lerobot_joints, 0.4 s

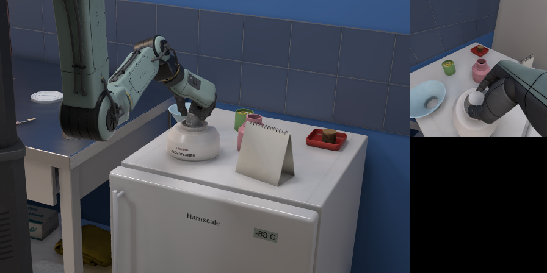R joints -45 -1 105 -25 -70 87, 496 325 118, 17 48 -86, 87 -48 -10, 20, tips 21 28 148, 21 81 150, 8 54 76, -13 51 68. Torso joints 816. Base. Camera -296 -1174 731, 45 81 -37, 88 -47 3
{"j1.pos": -44.8, "j2.pos": -1.3, "j3.pos": 105.1, "j4.pos": -25.0, "j5.pos": -70.1, "j6.pos": 87.2, "grip.pos": 17, "thumb_x.pos": 21.2, "thumb_y.pos": 28.2, "thumb_z.pos": 148.4, "index_x.pos": 20.5, "index_y.pos": 80.8, "index_z.pos": 150.1, "middle_x.pos": 8.3, "middle_y.pos": 53.9, "middle_z.pos": 76.1, "ring_x.pos": -13.4, "ring_y.pos": 51.4, "ring_z.pos": 67.8, "t1.pos": 816.1, "forward.pos": 0.0, "left.pos": 0.0, "turn_left.pos": 0.0}

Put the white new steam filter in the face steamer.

{"j1.pos": -46.3, "j2.pos": -1.8, "j3.pos": 103.7, "j4.pos": -29.2, "j5.pos": -68.3, "j6.pos": 89.6, "grip.pos": 4, "thumb_x.pos": 22.2, "thumb_y.pos": 51.2, "thumb_z.pos": 142.4, "index_x.pos": 23.7, "index_y.pos": 59.3, "index_z.pos": 143.8, "middle_x.pos": 8.2, "middle_y.pos": 53.4, "middle_z.pos": 76.9, "ring_x.pos": -13.4, "ring_y.pos": 50.6, "ring_z.pos": 68.3, "t1.pos": 816.1, "forward.pos": 0.0, "left.pos": 0.0, "turn_left.pos": 0.0}
